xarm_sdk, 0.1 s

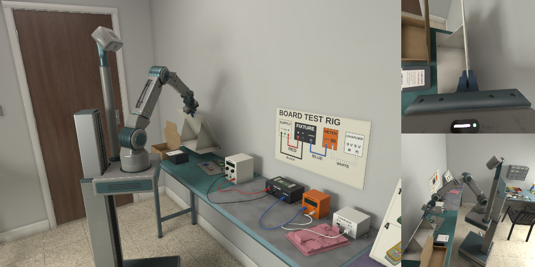R 393 605 334, 16 62 -77, 78 40 48, 3. Base. Camera 332 -1324 701, 6 97 -26, 100 -7 -4
arm.set_servo_cartesian([393.0, 605.4, 334.3, 147.8, -24.8, 132.0])
arm.set_gripper_position(21)
base.move(0.0, 0.0, 0.0)

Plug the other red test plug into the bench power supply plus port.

arm.set_servo_cartesian([416.8, 560.1, 361.6, 147.3, -24.8, 132.1])
arm.set_gripper_position(1)
